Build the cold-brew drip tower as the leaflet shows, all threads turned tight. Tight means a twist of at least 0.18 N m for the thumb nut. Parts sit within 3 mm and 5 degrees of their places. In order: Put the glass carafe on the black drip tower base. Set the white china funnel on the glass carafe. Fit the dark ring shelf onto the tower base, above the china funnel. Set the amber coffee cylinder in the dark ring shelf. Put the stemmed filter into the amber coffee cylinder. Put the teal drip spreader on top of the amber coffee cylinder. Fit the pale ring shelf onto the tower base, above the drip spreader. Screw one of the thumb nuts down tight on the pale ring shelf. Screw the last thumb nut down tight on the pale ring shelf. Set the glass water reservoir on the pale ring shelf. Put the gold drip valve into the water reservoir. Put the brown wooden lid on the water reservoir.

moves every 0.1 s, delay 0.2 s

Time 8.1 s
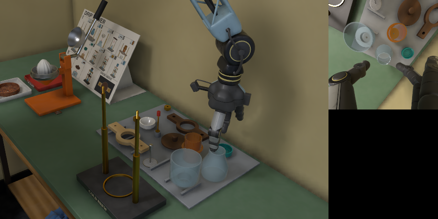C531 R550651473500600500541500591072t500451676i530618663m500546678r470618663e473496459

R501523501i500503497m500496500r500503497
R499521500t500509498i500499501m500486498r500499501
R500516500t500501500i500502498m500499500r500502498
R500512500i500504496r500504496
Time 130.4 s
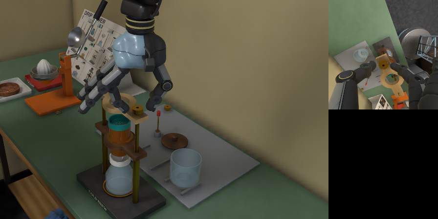C531 R492607438500600500403500477038t500468676i530624657m500530678r470625657e441443397

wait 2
Rt500502500m500497500
R500500499t500505500m500495500
Rm500495500
Rt500504500m500495500
Rt500504500m500495500
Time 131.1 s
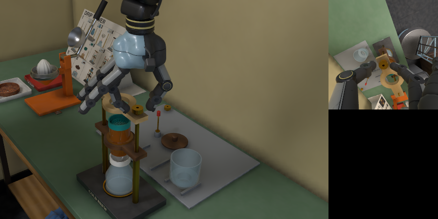C531 R492607437500600500403500477035t500470676i530624657m500528678r470625657e441443397

Rt500504500m500495500
Rt500504500m500499500
Rt500501500i500499501m500496499r500499501
Rt500503499i500496504m500492497r500495504
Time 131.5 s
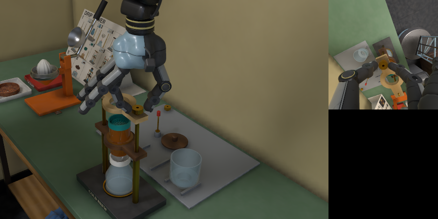C531 R492607437500600500403500478025t500474676i530624657m500523678r470625657e441443396

Rt500505498i500493506m500487496r500493506
R500500500500506500500t500506498i500492506m500488496r500493506
R500500500500526500500t500507498i500492506m500487496r500492506
R500500500500545500500i500492506r500492506
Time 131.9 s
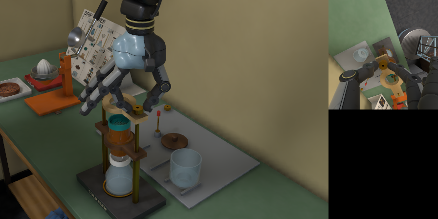C531 R491607437500600500402500478022t500476675i530620661m500521678r470620661e441443396

R500500501500554500500t500508497i500492505m500486495r500492506
R500500500500556500500i500492505r500492505
R500500500500556500500i500492505r500492505e497492532
R500500500499557501500t500507498i500492505r500493504
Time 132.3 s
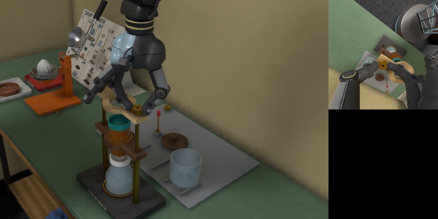C531 R491607437500600500409500541022t500476675i530610668m500521678r470611668e440440404

R500500500499557501500i500492505r500492504
R501500500499556500500i500491504
R500500499499556500500i500493504r500494503
R500500500499556500500i500495502r500494503
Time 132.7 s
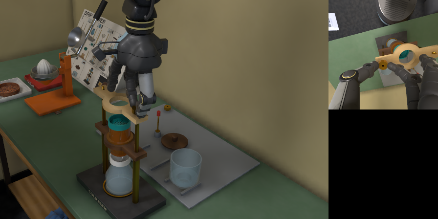C531 R491607437500600500469500595021t500476675i530601673m500521678r470602673e439437417

R500500499500556500500
R500500499500556500500
R500500499499557500500
R500500499499557500500
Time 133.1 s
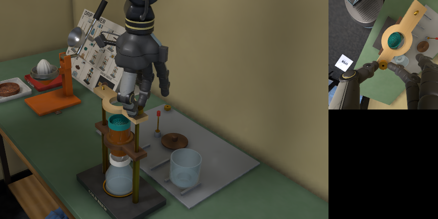C531 R491607437500600500548499588021t500476675i530595676m500521678r470596676e438436428

R500500499499556500500
R500500499500556500500
R500501499500556500500e496504530
R499501499499556500500
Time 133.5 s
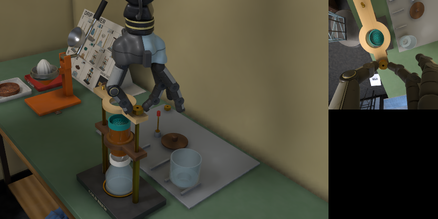C531 R492607438500600500597500524021t500476675i530595676m500521678r470595676e437436439

R499501500499556501500
R499501499499557500500
R499500499499557500500
R499500500499556500500
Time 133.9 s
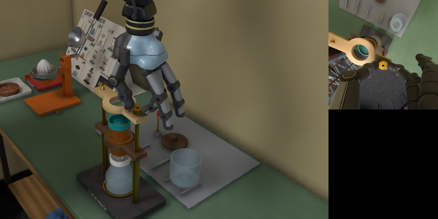C531 R492607437500600500583500445021t500476675i530595676m500521678r470595676e435438451

R499501500500555500500
R500501500500554500500
R500501500499552500500
R500501500499551500500
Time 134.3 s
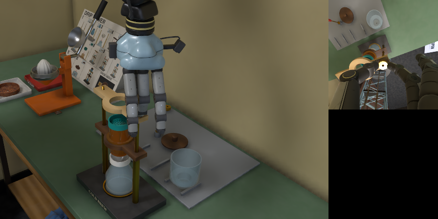C531 R492607437500600500517500401021t500476675i530595676m500520678r470595676e434441463

R500501500499550500500
R500501500500550500500
R500501500499549500500e496516530
R500501500499549501500
